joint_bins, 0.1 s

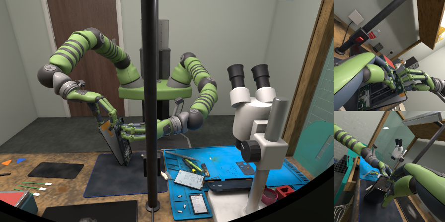R joints 0 59 -17 51 -116 -63 78, 853 -172 133, 19 38 -90, 40 81 43, 40, tips 15 14 146, 23 68 143, 6 68 144. L joints 16 98 82 41 -16 36 -4, 862 -101 137, -18 -98 -4, -98 18 -1, 9, tips 15 -32 146, 23 -54 144, 6 -58 144. Torso joints 358. Camera 1431 -2 440, -92 6 -39, 6 100 1

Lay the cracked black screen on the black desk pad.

128 128 128 128 128 128 128 85 128 128 128 128 128 128 128 128 128 128 128 128 128 128 128 128 0 128 126 128 128 129 128 128 129 128 128
